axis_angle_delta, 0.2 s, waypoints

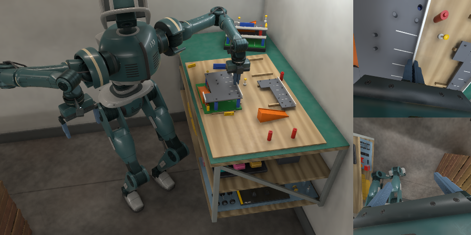R 287 -385 257, 0 0 -100, 0 -100 0, 110. L 313 416 96, -1 1 -100, 52 86 0, 3. Base. Camera 1222 -647 1071, -60 45 -66, 63 78 -4

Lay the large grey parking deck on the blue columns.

right position: 0.0 0.0 0.0
left position: 0.0 0.0 -0.2; rotation: -0.90 0.43 -0.01 0.2; gripper: 0.0
base: 0.0 0.0 0.0
